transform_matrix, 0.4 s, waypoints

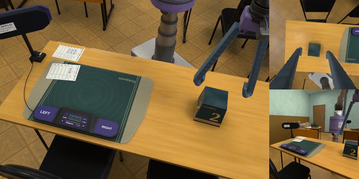R 727 -438 200, 0 0 -100, -81 -59 0, 149. Camera 947 -1011 846, -48 36 -80, 59 81 1
matrix: 0.590 -0.807 -0.004 0.727 -0.807 -0.590 -0.003 -0.438 0.000 0.005 -1.000 0.200; gripper: 0.149

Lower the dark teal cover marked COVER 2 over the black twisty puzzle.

matrix: 0.590 -0.807 -0.009 0.728 -0.807 -0.590 0.000 -0.438 -0.006 0.007 -1.000 0.210
